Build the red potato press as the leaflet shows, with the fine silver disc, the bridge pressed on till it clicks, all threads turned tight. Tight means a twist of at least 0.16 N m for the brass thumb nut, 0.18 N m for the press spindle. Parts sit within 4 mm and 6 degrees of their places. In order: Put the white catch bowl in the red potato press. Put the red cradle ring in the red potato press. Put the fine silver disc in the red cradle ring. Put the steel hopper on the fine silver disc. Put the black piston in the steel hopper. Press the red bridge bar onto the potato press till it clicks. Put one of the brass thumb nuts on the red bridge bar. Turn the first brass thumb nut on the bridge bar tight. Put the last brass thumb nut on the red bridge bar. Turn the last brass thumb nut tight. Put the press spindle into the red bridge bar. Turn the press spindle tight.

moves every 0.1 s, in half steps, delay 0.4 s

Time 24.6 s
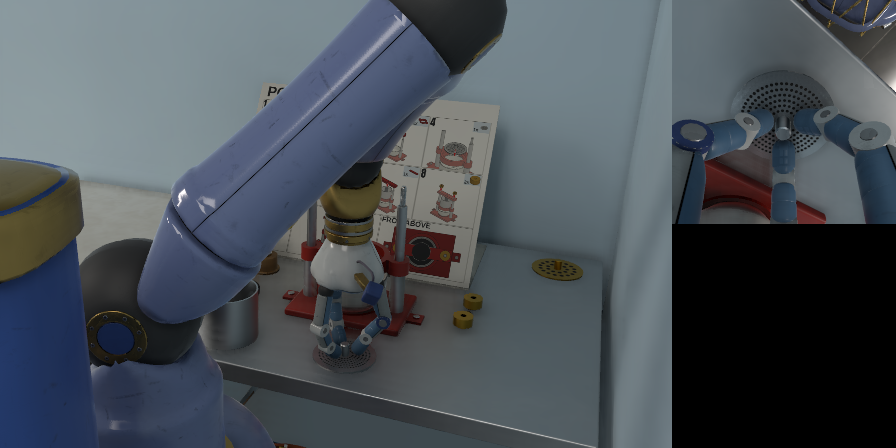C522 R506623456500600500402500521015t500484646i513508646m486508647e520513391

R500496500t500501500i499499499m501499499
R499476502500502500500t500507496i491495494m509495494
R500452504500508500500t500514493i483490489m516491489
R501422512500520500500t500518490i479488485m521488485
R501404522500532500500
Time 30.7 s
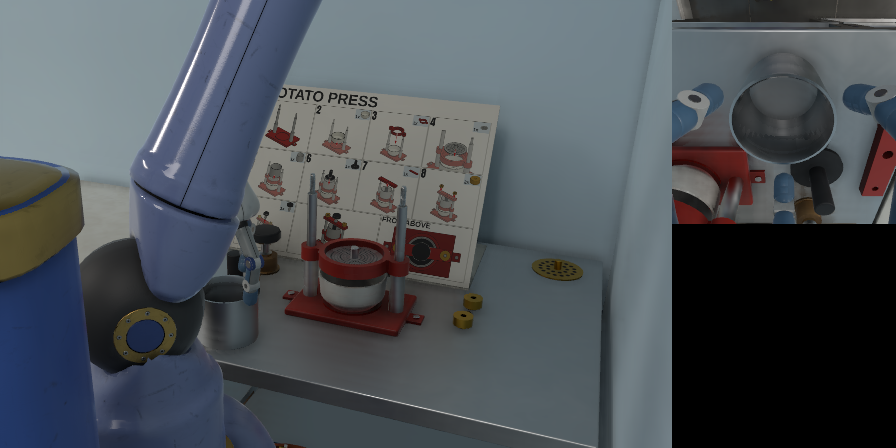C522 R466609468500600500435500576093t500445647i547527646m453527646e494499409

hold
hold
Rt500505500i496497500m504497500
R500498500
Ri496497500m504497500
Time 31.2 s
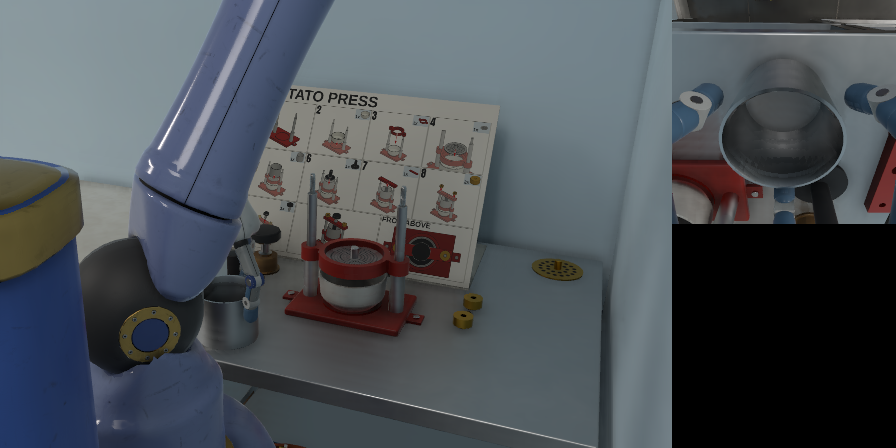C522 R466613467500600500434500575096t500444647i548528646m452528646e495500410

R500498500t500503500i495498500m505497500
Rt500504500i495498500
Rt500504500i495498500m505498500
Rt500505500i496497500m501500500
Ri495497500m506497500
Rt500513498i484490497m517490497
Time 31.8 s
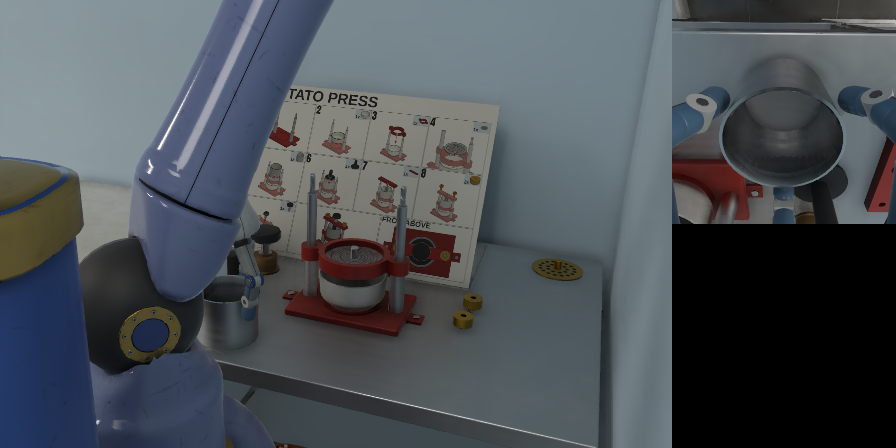C522 R466613467500600500434500575084t500450647i543525646m457525646e495500410

R502496501t500521495i473484492m527484492
R506476501t500524495i471483491m529483491
R514450502t500523495
R540428503
R569418507m528483491
R589414511e507492446
R598418515e513500462
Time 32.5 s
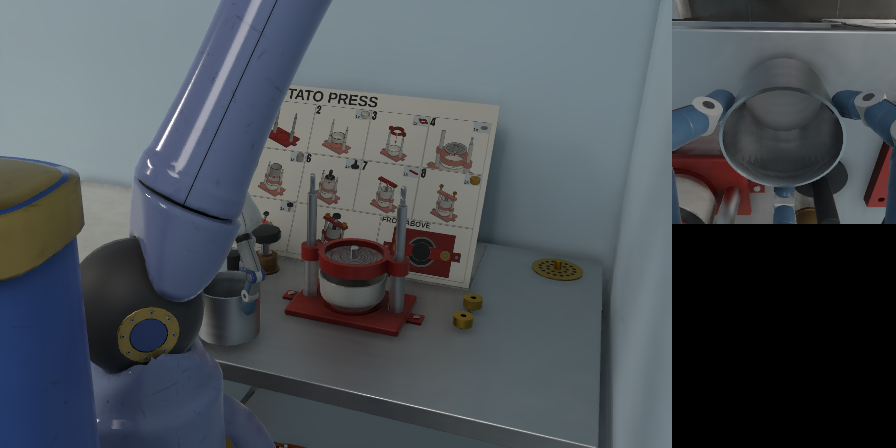C522 R468608468500600500434500575077t500453647i540523646m460524646e494498407

R602430530
R606446547
R599470564
R584492572
R560506566
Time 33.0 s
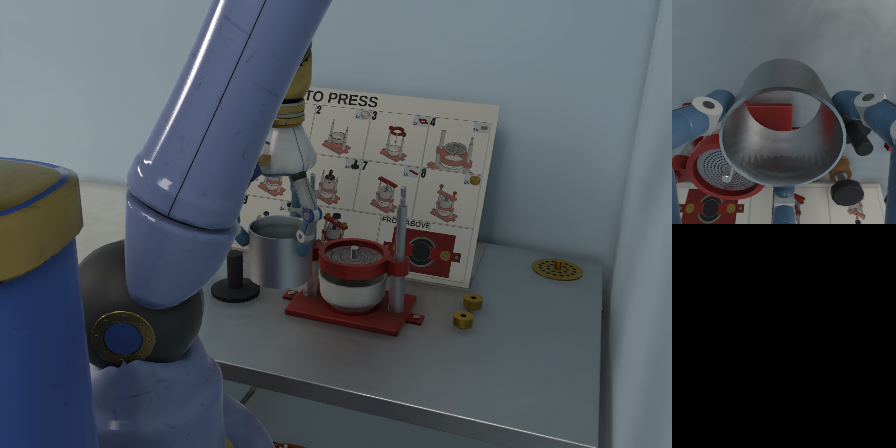C522 R489588472499600500434499575077t500453647i540523646m460523646e497497395

R538514552501502498500
R518510528
hold
hold
hold
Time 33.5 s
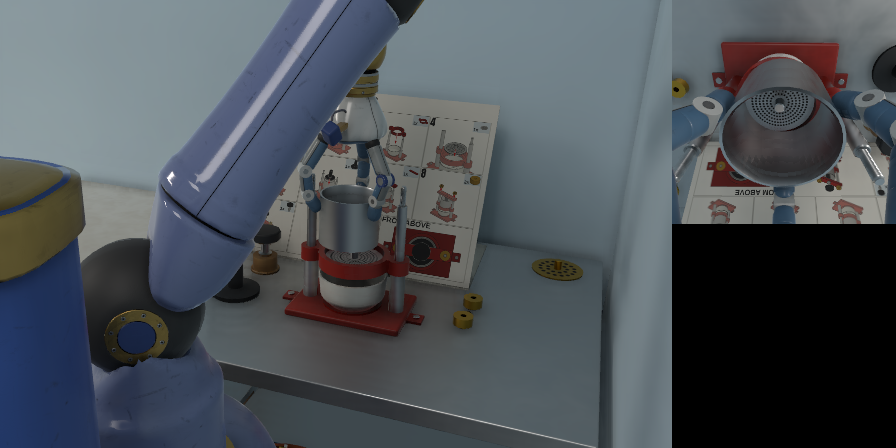C522 R509586488499600499435500576077t500453647i539523646m460523646e510508407

R499514502
R497530501499500497500
R497532501
R497522501
R500510500
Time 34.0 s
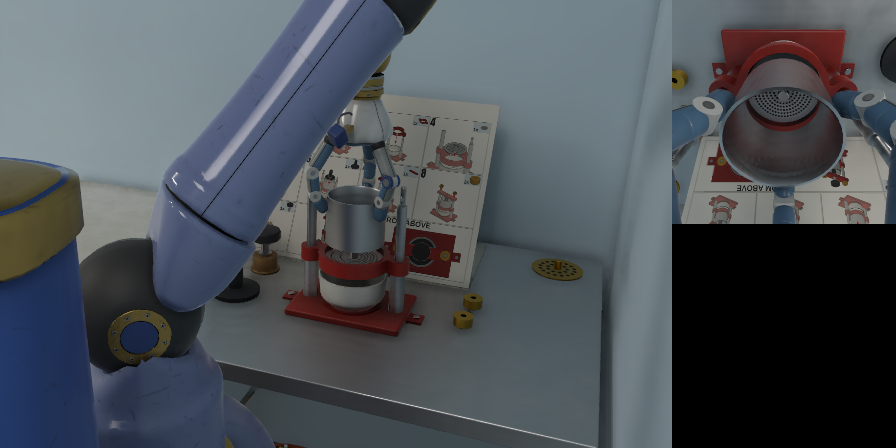C522 R509587489500600500435500576077t500453647i539523646m460523646e510509409

R500502500
hold
hold
R500502500t500512498i485491497m515491497
R500500500t500499500i500500501m500500501
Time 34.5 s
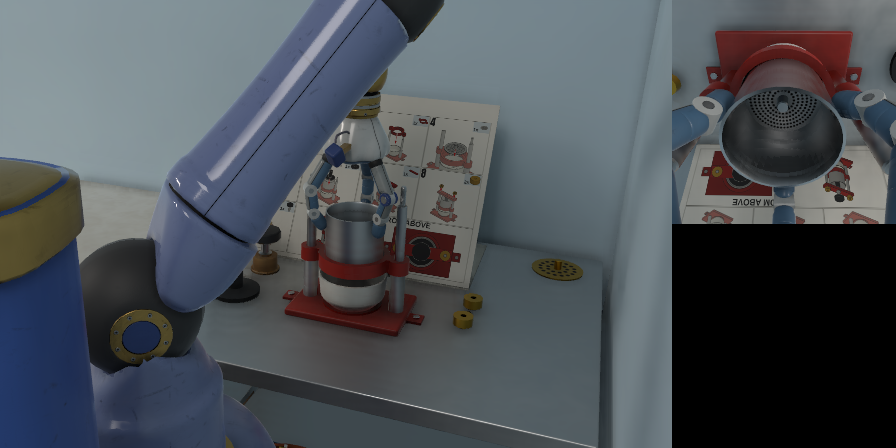C522 R509592489501600500435501576077t500453647i540523646m460523646e511510410

Ri501500500m499500500
R500498500t500499500i501501500m499501500
R500486500t500499500i501501500m499501500
R500474500t500498500i502501500m498501500
R500468500t500492500i508504500m494504500
R500472500t500493500i507504500
R500482500t500496500i505503500
Rm498501500
hold
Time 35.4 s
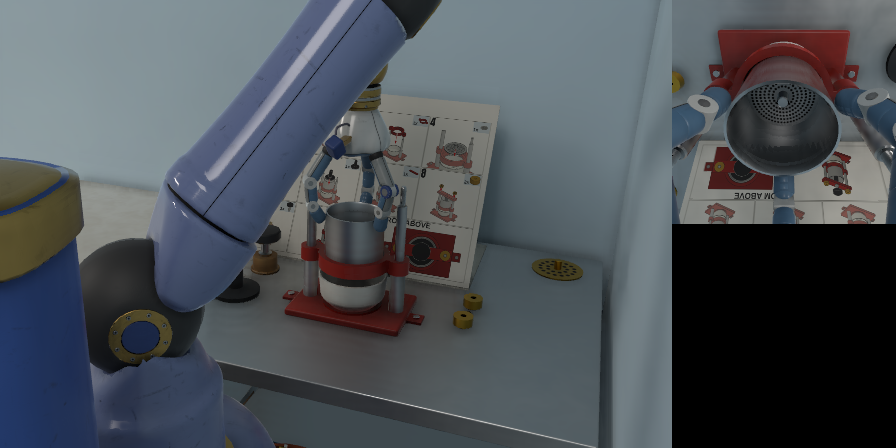C522 R509588489501600500435501576086t500448647i544525647m456525647e510509409

hold
R475488502t500506500i496497500m505497500e485490504
R447478507t500512500i491495500m510494500e473482507
R416482511t500512500i490494500m510494500e467482516
R399498516t500510500i490494500m510494500e467488525
R390528521t500511500i490494500m510494500e471498535
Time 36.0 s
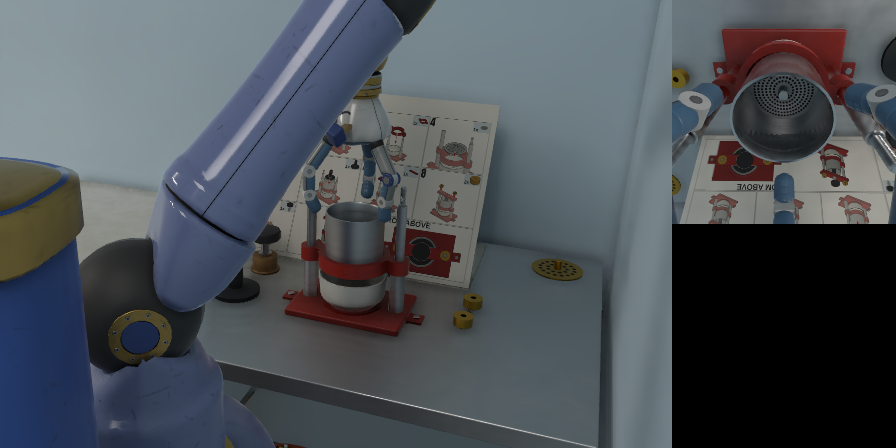C522 R508586489501600499435501576096t500444647i548528647m452528647e509508409

R387554522t500512500i489494500m510494500
R394570521501500503500t500512500i489494500m510494500
R404570518t500505499i493496498m507496498
R424556514t500516495i480488492m520488492
R445540510t500501500i498499500m501499500
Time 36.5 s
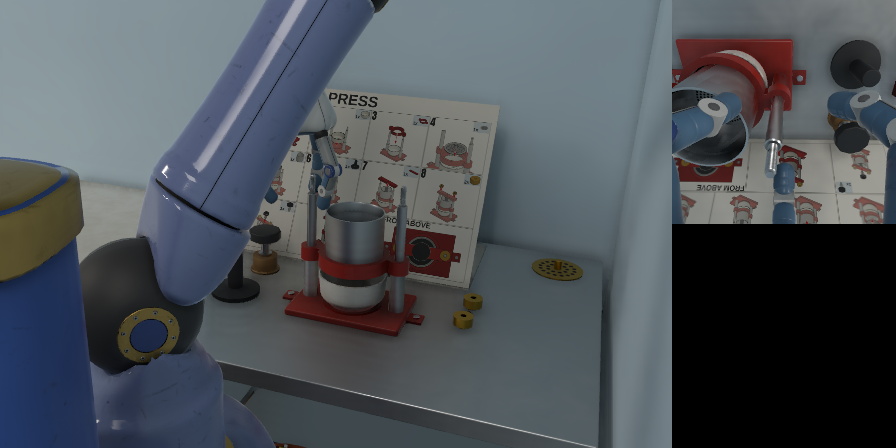C522 R482589493501600499435501576059t500463647i533519647m468519647e501506417

R471520507t500510497i489494496m511494496
Rt500494503i507504504m493504504
R500500500
Rt500494502
R502502501t500499500i501501501m499501501
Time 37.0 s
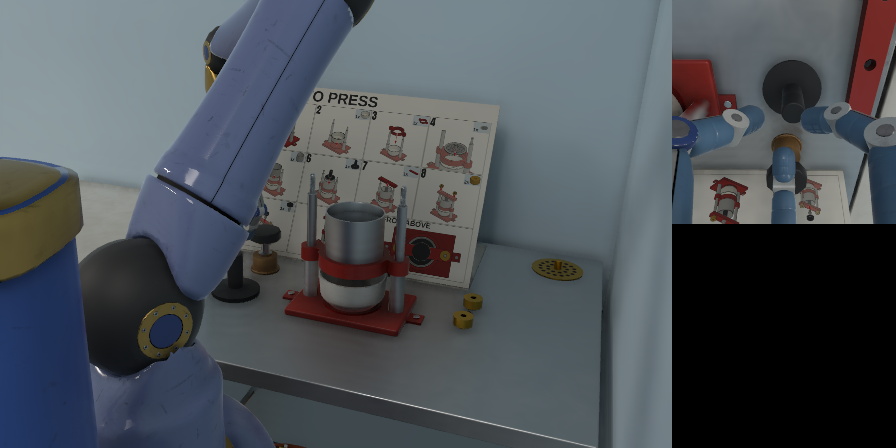C522 R464601497500600499435501576031t500475645i520511644m480511644e497511428

R503518508t500505498i495497498m505497498
R504534515t500502500i498499500m501499500
R505540513t500503499i495497498m504498498
R502538505t500506498i491495497m509495497
R502532501t500500501i502501501m499501501
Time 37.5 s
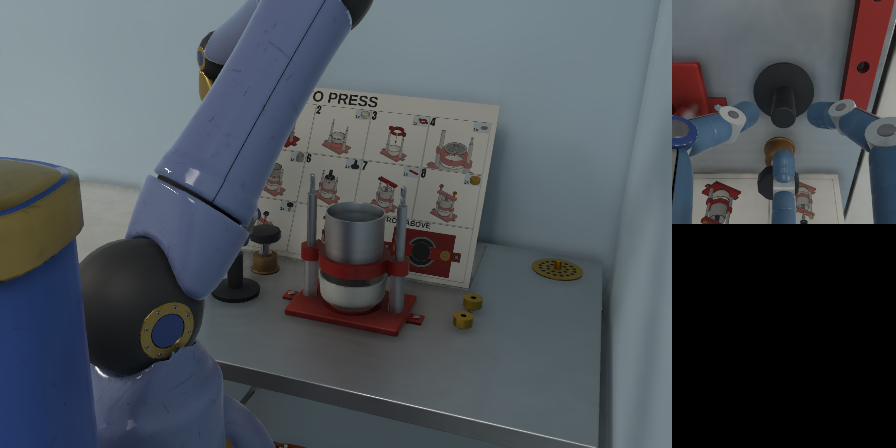C522 R464603497500600500435500576037t500473646i523513647m477513646e498512429

R500524500e497504507
R500512500
R500504500
hold
hold
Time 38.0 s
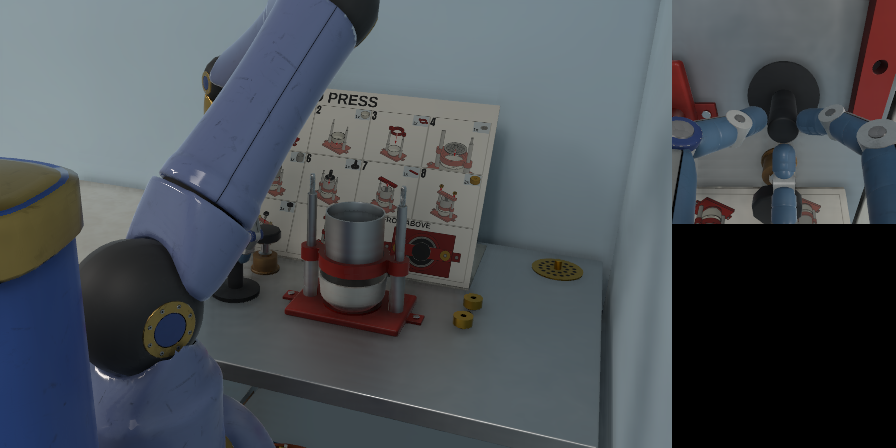C522 R465612499500600500435500576031t500476646i520512646m480511646e499516433

R500498500t500504500i497498500m503498500
R500496500t500506500i495497500m505497500
hold
Rt500506500i495497500m505497500
Rt500506500i495497500m505497500
Rt500506500i495497500m505497500
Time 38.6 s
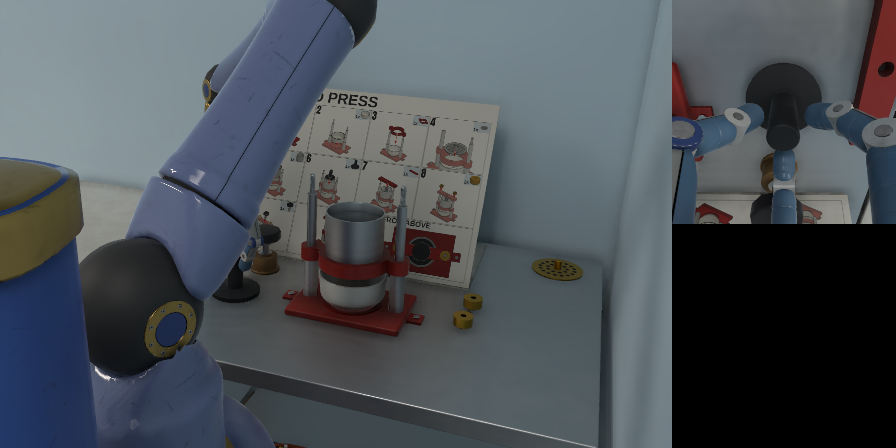C522 R465612499500600500435500576030t500478647i521512647m480512647e499515433

Rt500502499i498498499m502499499
R500496500t500509495i488493493m512493493
R502474496t500517490i479487486m521488486
R508446493t500522487i473484481m526485481
R526420476m525485482
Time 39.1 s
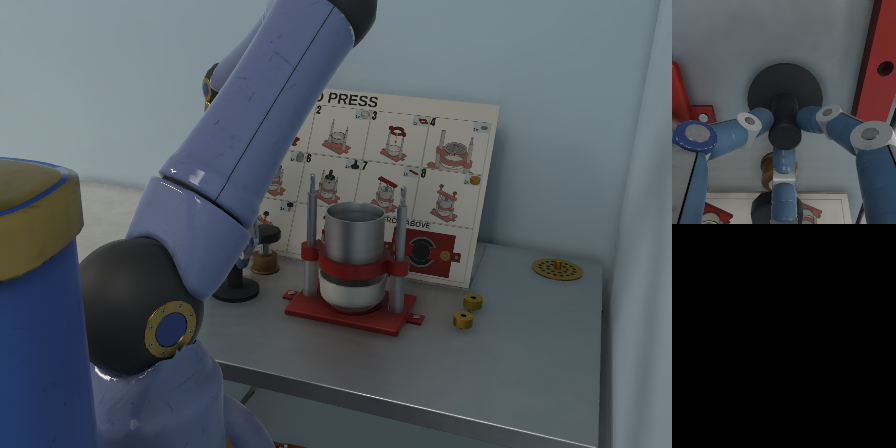C522 R465612499500600500435500576021t500483648i516510648m484509648e498515433

R544404460i474485482
R555396446t500520489
R559394441e490446404
R565398442
R575406446
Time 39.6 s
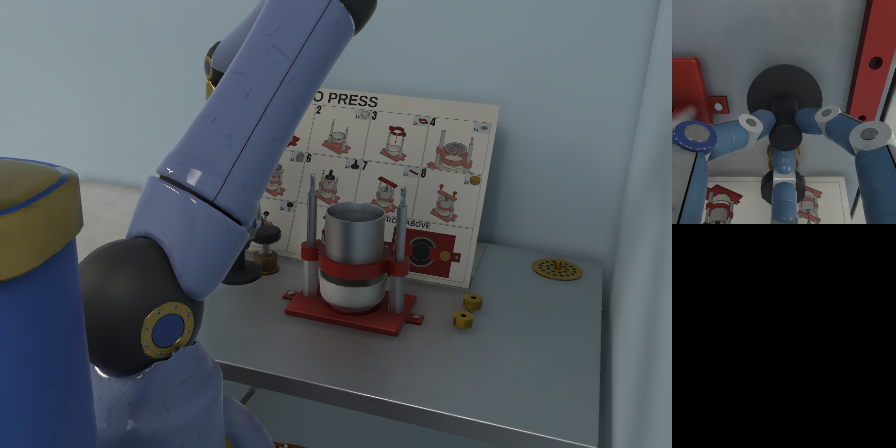C522 R468600496500600500435500576017t500484646i515509647m486508646e499508423

R589424457
R599444474
R600472507
R589496536
R569512546
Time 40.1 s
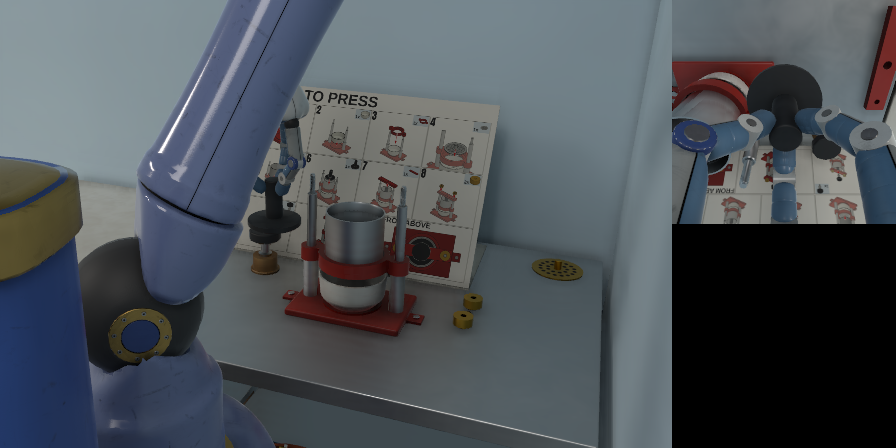C522 R488572481500600501435499576017t500484646i515509646m486508646e497498400

R547516541
R524510524501502498500
hold
hold
R500500500
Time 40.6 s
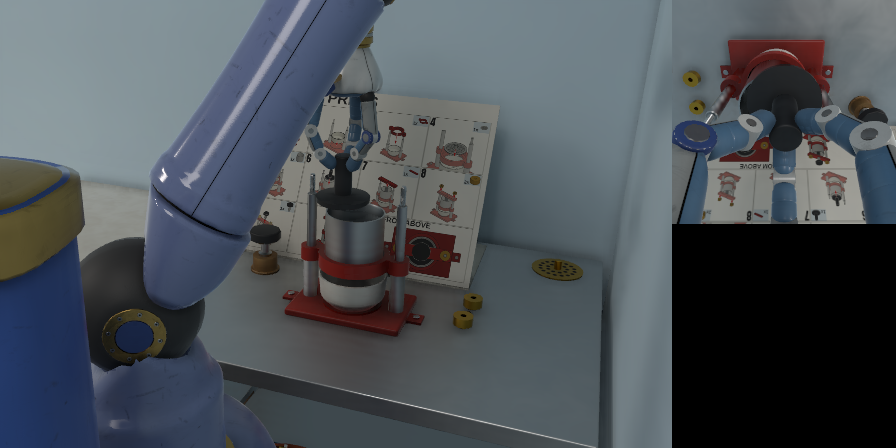C522 R508570488499600500435500576017t500484646i515509646m486508646e507505406

hold
hold
R502526501
R502552501
R502566501500498500500
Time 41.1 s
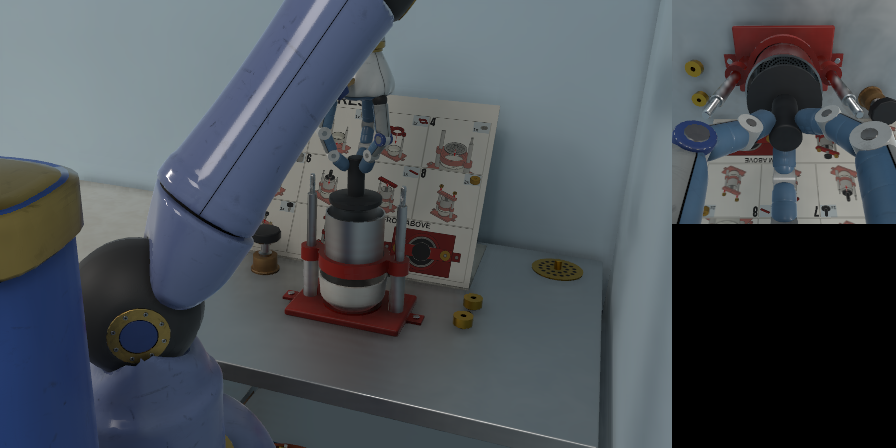C522 R509571489500600500435500576017t500484646i515509646m486508646e507506407

R500564500e510512507
R500552500
R500536500
R500516500i474484481m525486483
hold
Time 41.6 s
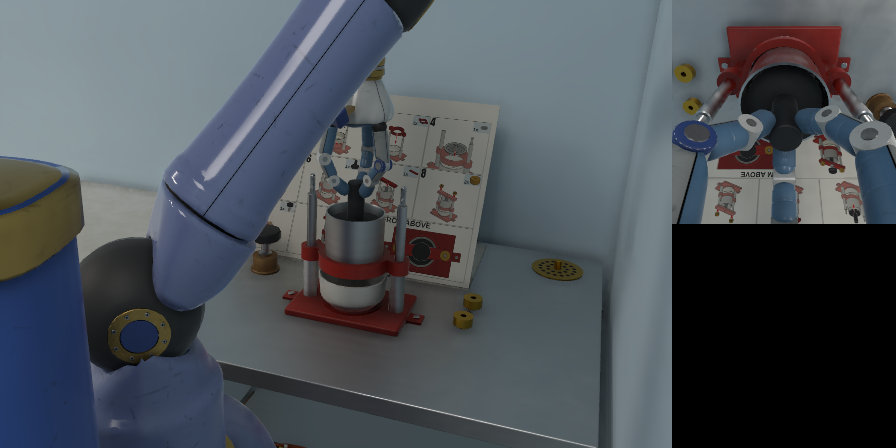C522 R509585489500600500435500576017t500484646i515509646m486508646e510509409

hold
Rt500515492i480488487m519489488
R500500500t500505498i493496497m507496497
Rt500499500i501500500m499500500
Rt500499500i501501500m499501500
Rt500499500i501501500m499501500
Rt500498500i501501500m499501500
Rt500494500i504502500m495503500
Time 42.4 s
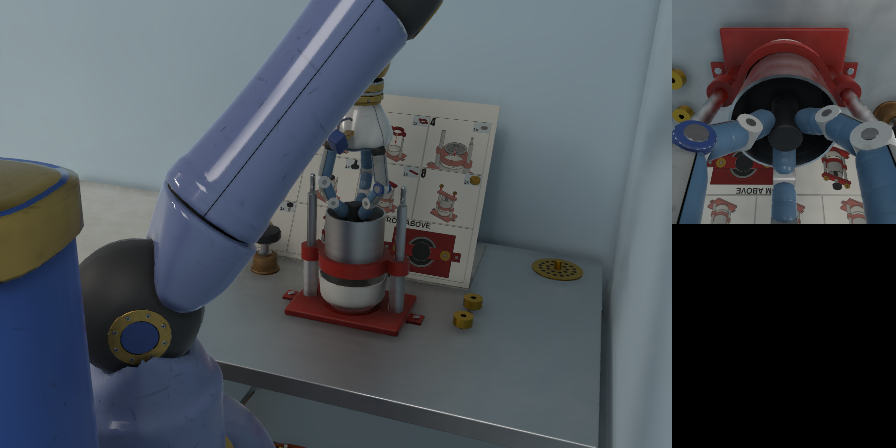C522 R509588489500600500435500576022t500482646i517510647m484509646e511509409

R500492500t500492500i506503500m493504500
R500474500t500494500i504502500m495503500
R494464495
R481468483
R462476468
R436484452
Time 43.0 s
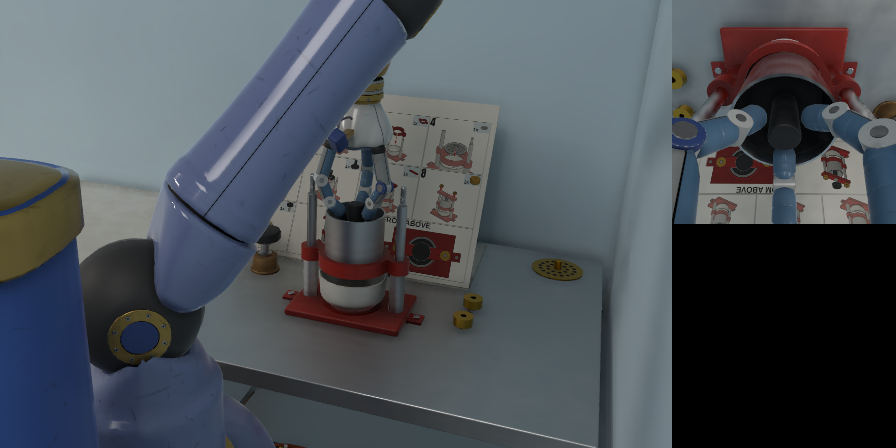C522 R509585489500600500435500576035t500474647i522513647m478513646e510509409

R414494448499498502500
R395512460499492502500e453466477
R386532482497484501500
R383550507497474501500
R388560529499468502500
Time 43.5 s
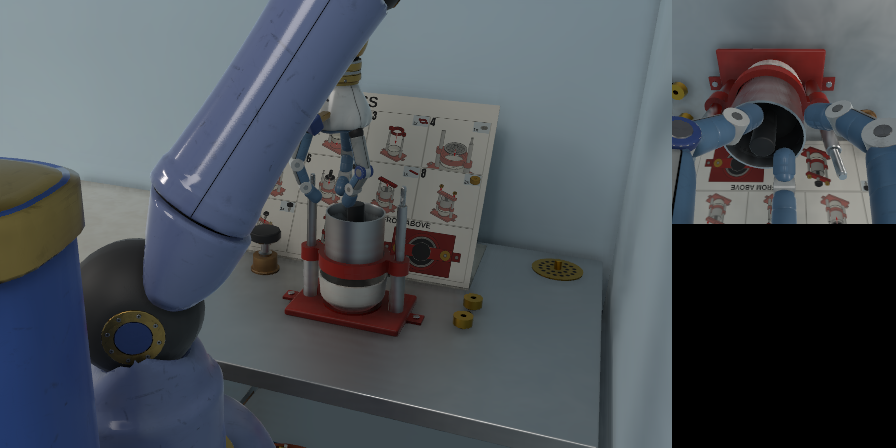C522 R497580480500600501434500575036t500474647i522513647m478513646e503501400

R394564540501466503500
R396566548501468503500
R397568550501468503500
R398566551500468500500
R403564546502472501500
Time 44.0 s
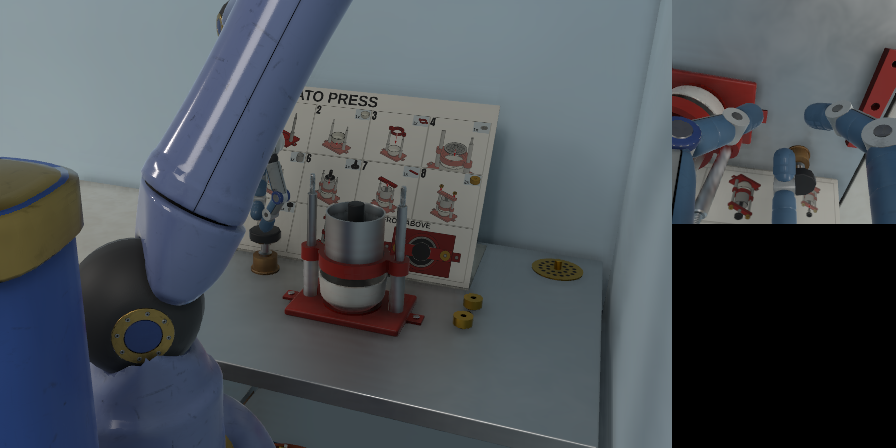C522 R468593482500600499419501559036t500474647i522513647m478513646e498502412

R415556539502478501500
R436544531502484501500
R460528521502490501500
R480512511
hold
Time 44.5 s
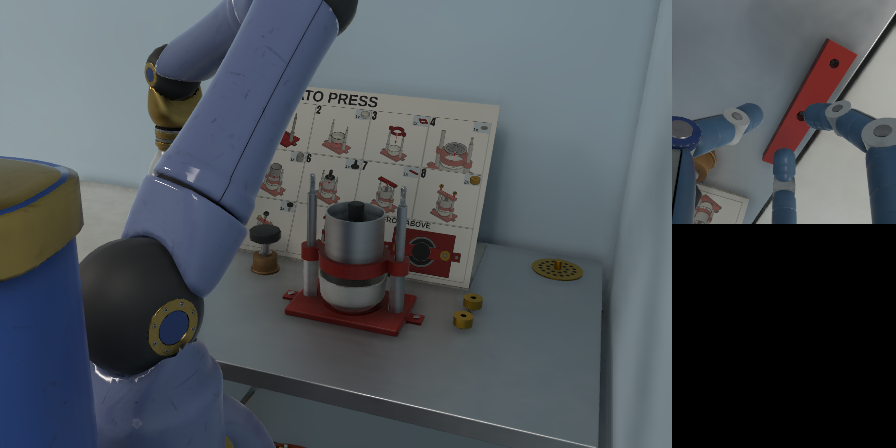C522 R441610495500600499406501535036t500474647i522513647m478513646e492516438

hold
hold
Rt500481500i496498500m504497500
hold
hold
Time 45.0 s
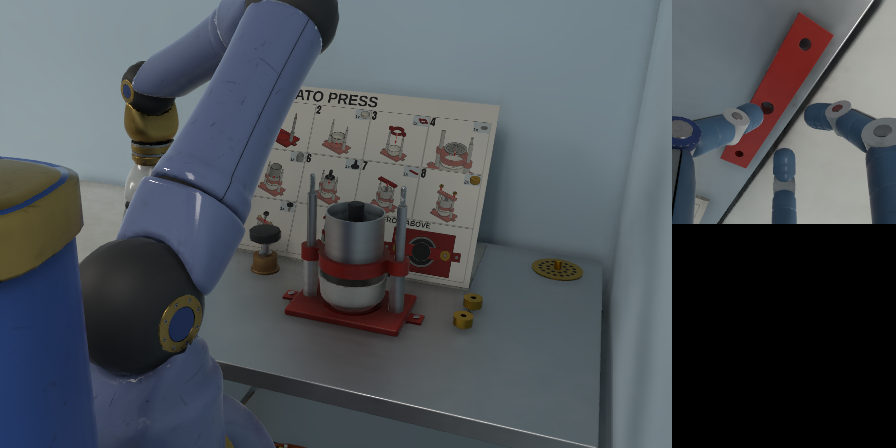C522 R437613497500600499405500533036t500474647i522513647m478513646e490519443

hold
hold
hold
hold
hold
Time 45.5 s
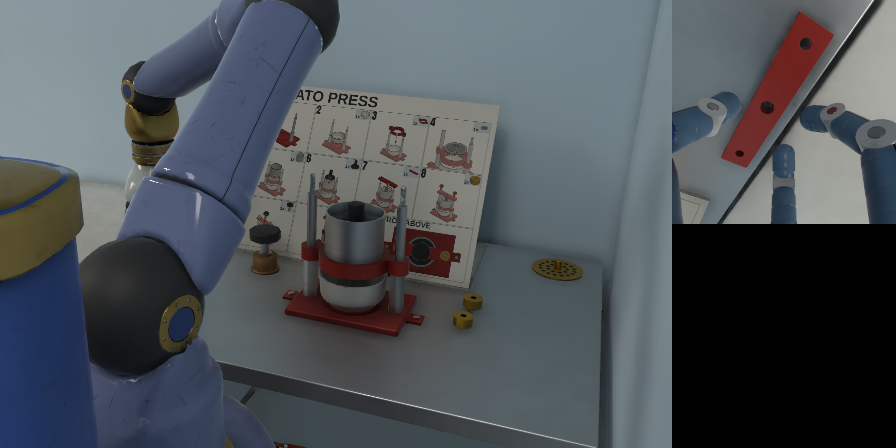C522 R437613497500600499405500533042t500455647i518511647m482510646e490519443

hold
R499518506
R501536513
R501544513e506534525
R499540508e508532521
R498532504e504522515
R499524502503500499500e500512509
R501512498
R501504498
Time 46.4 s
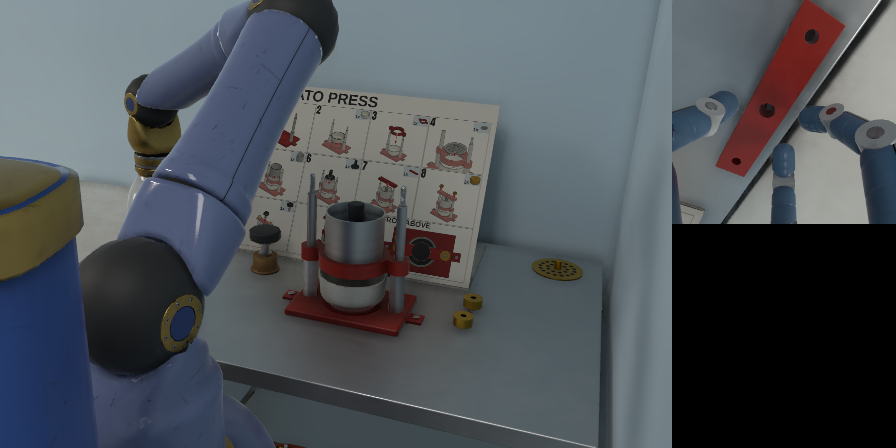C522 R437621499500600499405500533042t500455647i518511647m482510646e490525447

hold
hold
Rt500520500
hold
Rt500518500
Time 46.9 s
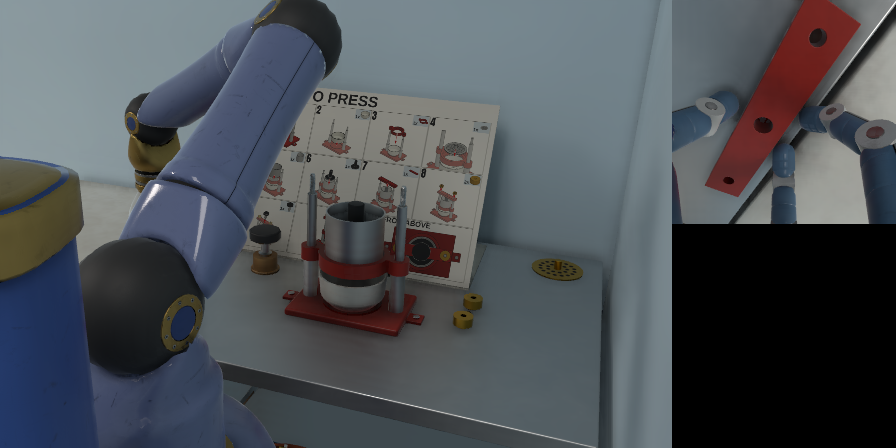C522 R437624499500600500405500533042t500455647i518511647m482510646e491527448

Rt500521497i500499500
Rt500523496i500496499m500497500
Rt500525493i500492498m501494499
Rt500528489i500487497m501488499
Rt500529485i499481496m501482497
Rt500527485i496479494m503480495
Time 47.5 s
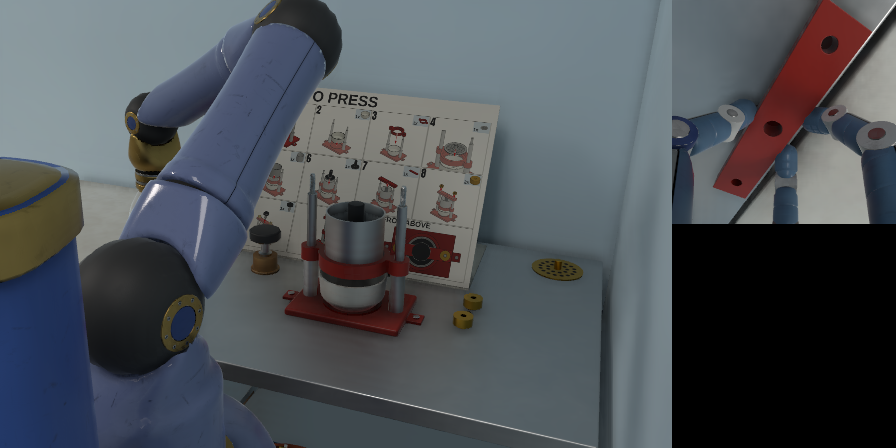C522 R438624499500600500406500533034t500471649i518515647m482515647e490526448

hold
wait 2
R503476499500506500500
R508448501500514500500
R527420503500528500500
R547402503500542500500
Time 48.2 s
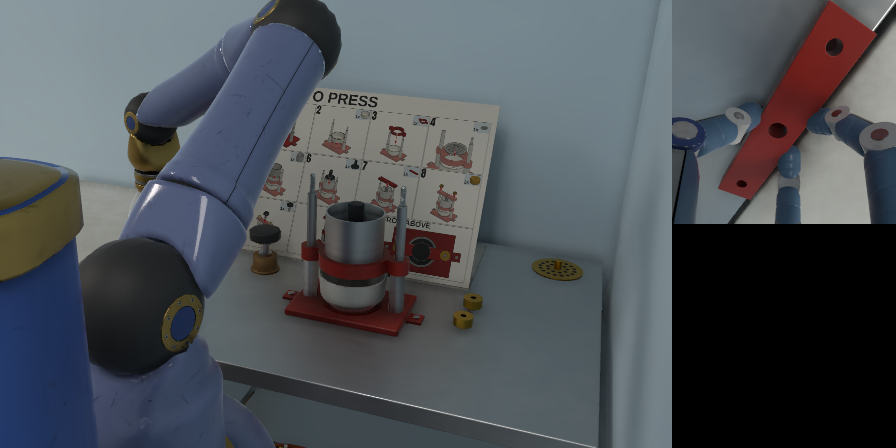C522 R437624499500600500406500533033t500474648i519515647m482516647e490526448

R566396505500552500500
R574396507500556500500
R578398506498558499500e505456445
R583398506498562499500e499458449
R586402503500564500500e497464453
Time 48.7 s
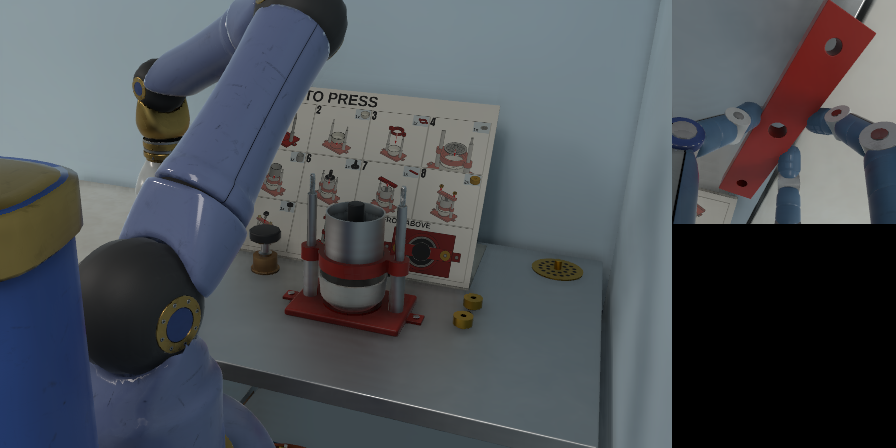C522 R444607500500600501416500554033t500474648i519515647m482516647e493516438

R592408500500564500500e498472455
R601420495498564499500e501478459
R609434487498562499500e506480463
R615458477499558497500e511484461
R619478468499554497500e514488458
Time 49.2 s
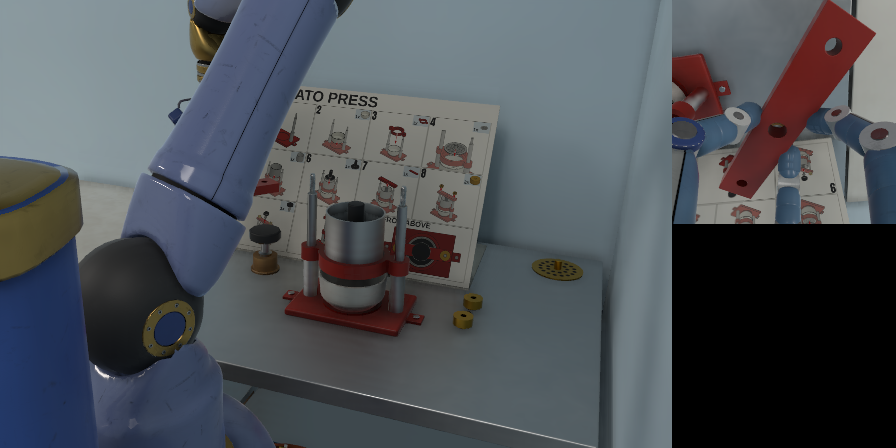C522 R465581501500600500456500590033t500474648i519515647m482516647e494506424

R613498463501548498500e517492462
R602508462501542498500e516492465
R578512467500538500500e511496474
R552510477498532499500e507496485
R527504488499518497500
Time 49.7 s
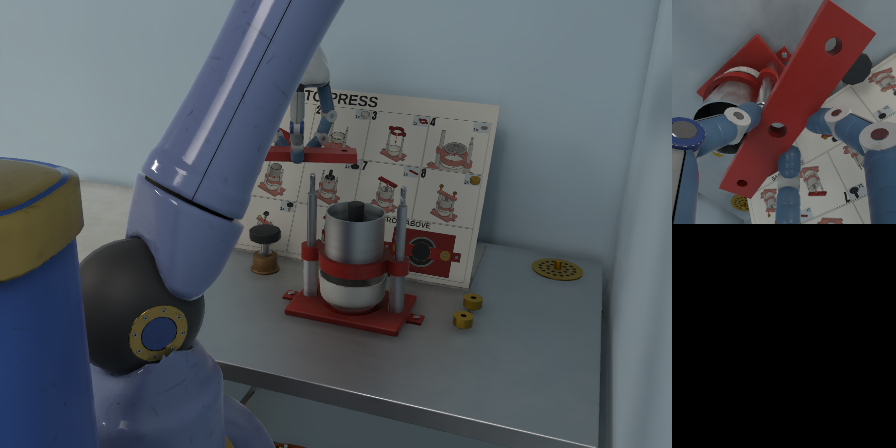C522 R494569496500600500507500600033t500474648i519515647m482516647e497502414

hold
hold
hold
R500500500
R500504500500502500500
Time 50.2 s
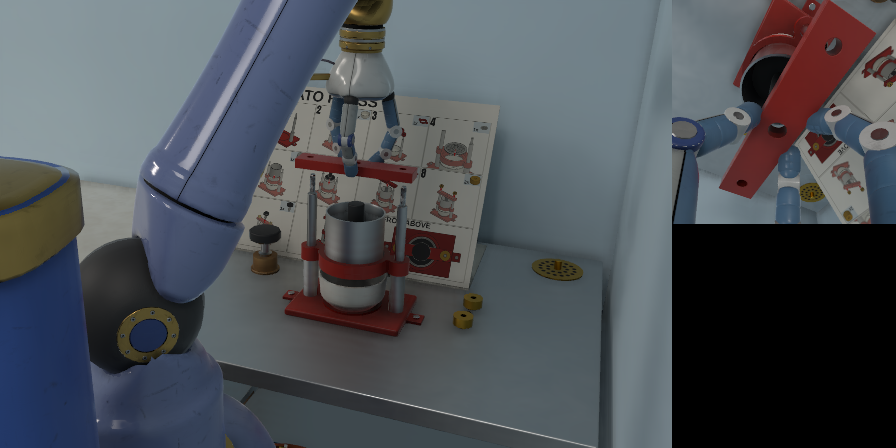C522 R509571490501600500533500594033t500474648i519515647m482516647e499501410

R499508502
R499510502497502501500
R500510500
R500510500500500500500
R500510500
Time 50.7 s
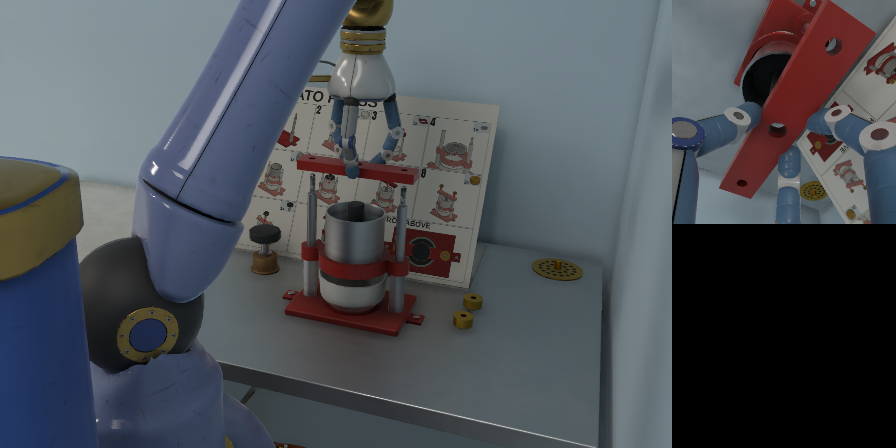C522 R509573490501600500534500594033t500474648i519515647m482516647e499502410

R498508499
hold
hold
R498514499
R497530501
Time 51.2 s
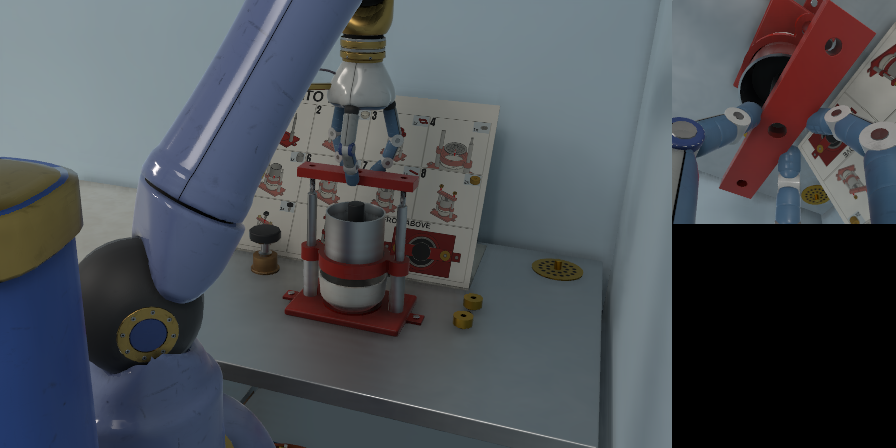C522 R510575490501600499534501594033t500474648i519515647m482515647e500502411

R499534502
R499526502
R497520501
R497524501
R497524501t500505498i500494500m500494499
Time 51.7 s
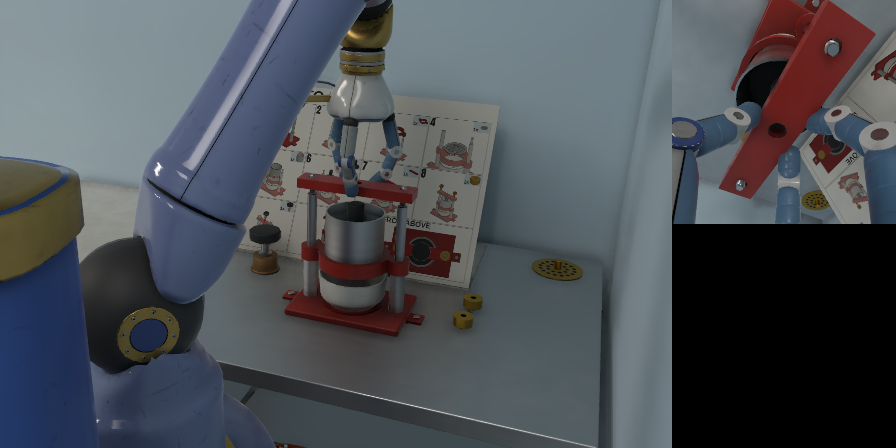C522 R510581490501600499534501594033t500473648i518515647m482515647e501503411

R499520502t500509497i501491500m500490499
R500508500t500513496i503487501m499486499
R500494500t500518494i503483500m499483498
R498494499t500523492i502482499m500481497
Rt500529488i501482497m502481495
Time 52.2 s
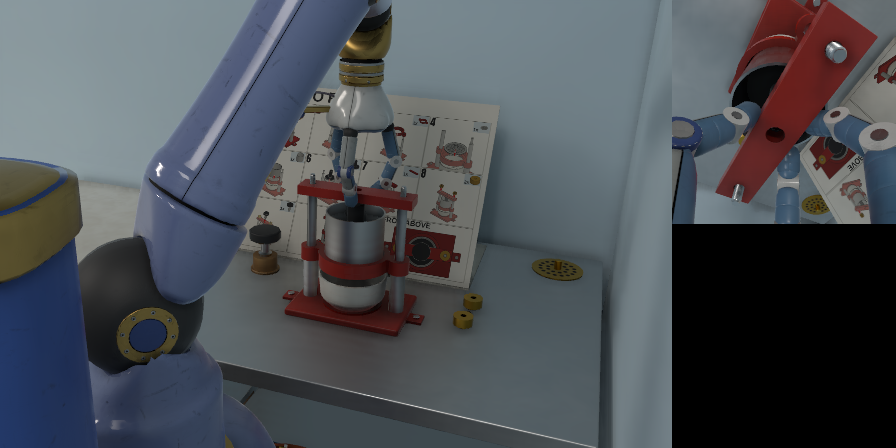C522 R509583490501600499534501594034t500471648i517514647m482514647e502504412

hold
R499496497
hold
Rt500511496i501496496m501496497
R499494497t500516494i505496497m501494496
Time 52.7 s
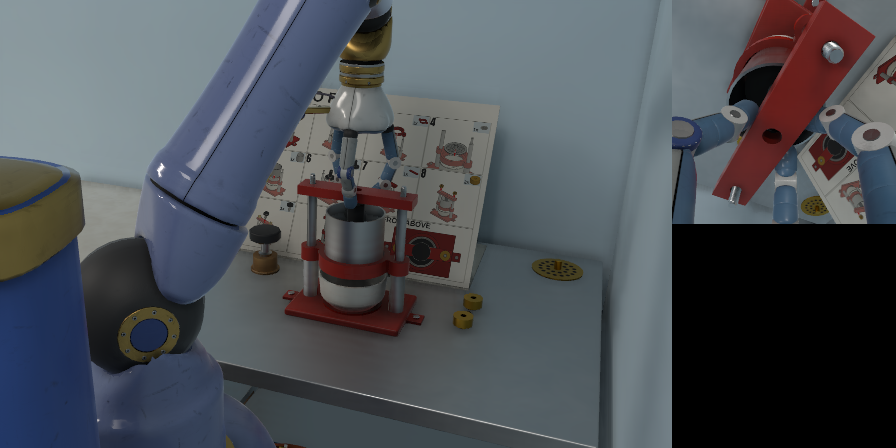C522 R509582491501600499534500594033t500471649i518513649m481513648e502504411

Rt500521491i507495497m500492496
Rt500525488i504490496m501487495
Rt500529485i502486496m502483495
Rt500531483i499482497m503480495
R500494500t500518493i496494500m504494499
Rt500506498i499497500m501497500
Rt500499500i501500499m499500499
Rt500498500i502500499m498500499
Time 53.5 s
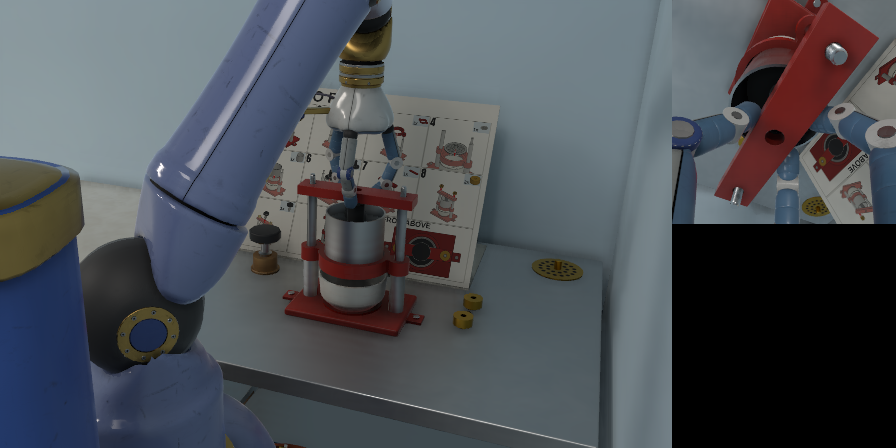C522 R509582490501600499534501594035t500473648i521515646m481515646e502504411

Ri503501499m498500499
Rt500499500i503501500m497501500
Rt500495499i507502500m493502500
Rt500491499i509503501m488503501
Rt500494499i508502501m491502501
Rt500498499i504501500m495500500
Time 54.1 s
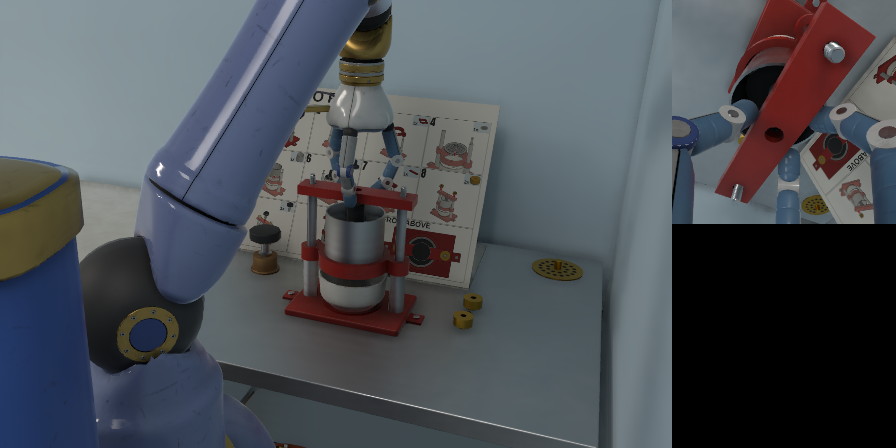C522 R509582490501600499534500594040t500470648i522517646m480517646e502504411

Ri501499500
Rt500501500
Rm499500500
hold
hold
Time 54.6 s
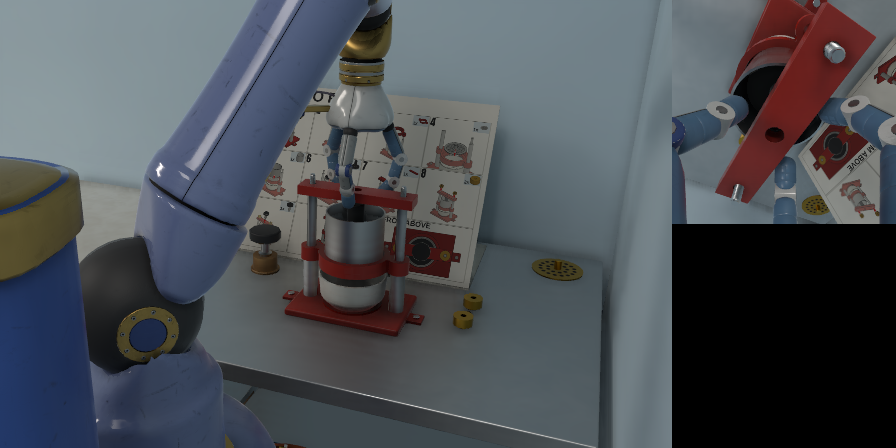C522 R509582490501600499534501594056t500464647i531518646m469518646e502504411

R500484500
R500472500500496500500
R506472496500480500500e496496494
R517480490499462502500e504500491
R540484479499438502500
R559486467499420502500
R571486459499408502500
R572490457499400502500
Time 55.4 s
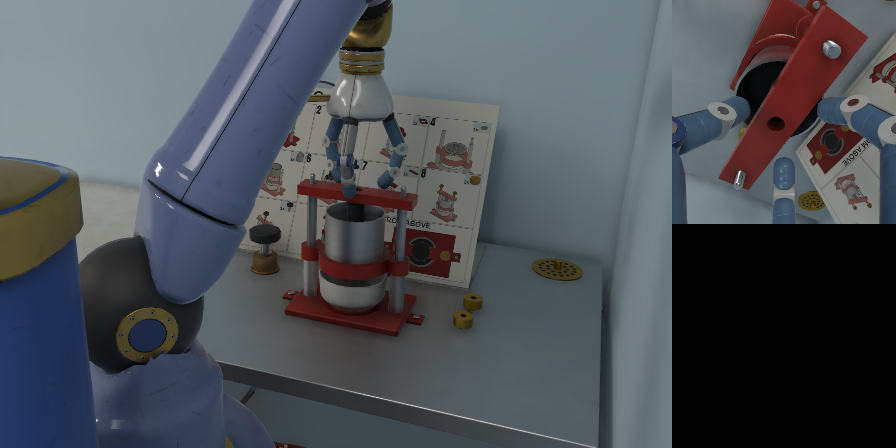C522 R510577490501600499525500597056t500464647i531518646m469518646e501503410

R570504461500398500500e544522465
R568522465500398500500e546528470
R564548474500402500500e554540478
R563572482499410502500e558552484
R555594490500430500500
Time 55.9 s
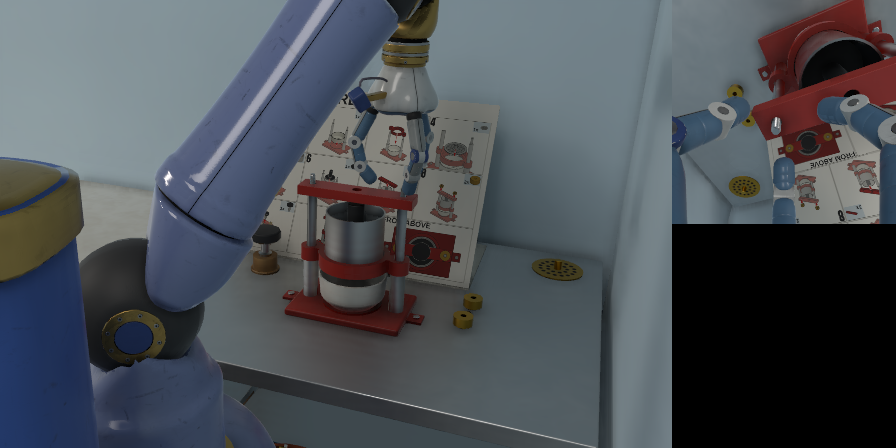C522 R528575480500600500442500582056t500464647i531518646m469518646e512507400

R546606494500450500500
R538608499501474498500
R532600501501490498500
R523578502
R514556502
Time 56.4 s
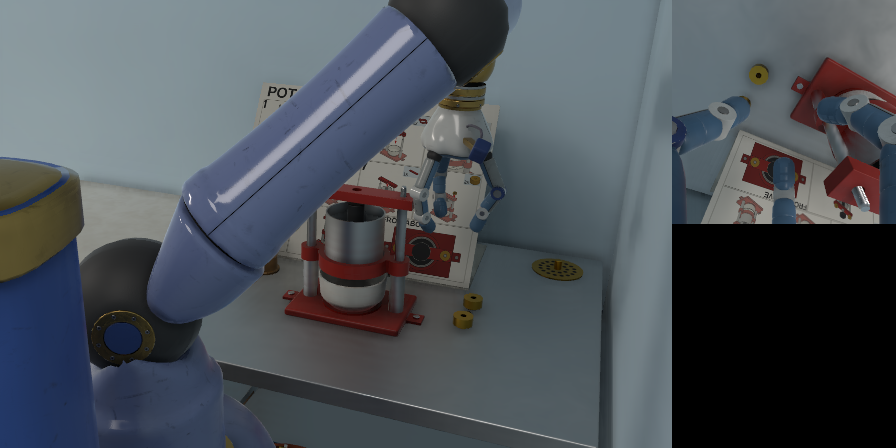C522 R543594475499600499403499525056t500464647i531518646m469518646e526521397

R508530501
R502510501
hold
hold
R498516505t500503500i498499501m502499501
